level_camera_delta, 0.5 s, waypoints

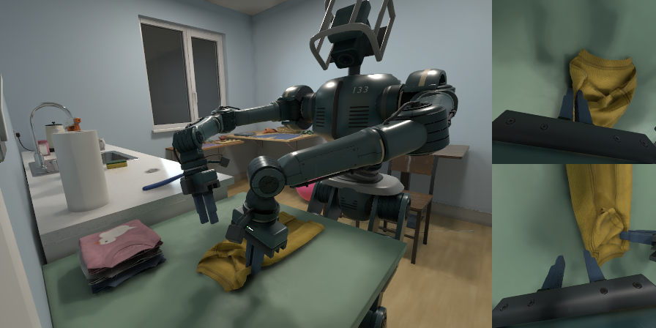R -110 272 570, 21 95 -21, 67 -30 -68, 36. L 0 324 443, -14 98 15, -68 -20 70, 5. Base. Camera 1182, -1 23 97, 100 5 0

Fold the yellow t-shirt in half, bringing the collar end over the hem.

R508506485507501507500 L502497498521499520495 B500500500
